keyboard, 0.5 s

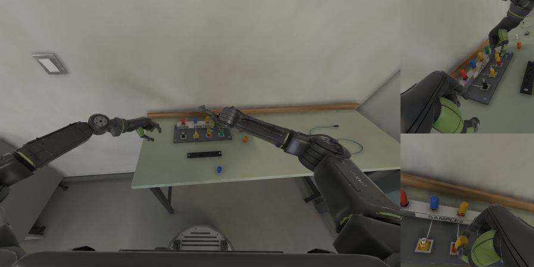R 54 512 484, -31 95 6, 24 2 97, 7, tips 16 29 124, 16 59 126, 7 44 65, -10 42 58, -22 41 52. L -214 486 419, 45 89 0, -58 29 -76, 22, tips 15 -21 124, 15 -73 125, 6 -44 74, -10 -40 66, -21 -39 60. Base. Camera 579, 0 75 66, 100 0 0

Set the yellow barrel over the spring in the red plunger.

R> f3 x7 thumb 0 -2 1 index 0 2 1
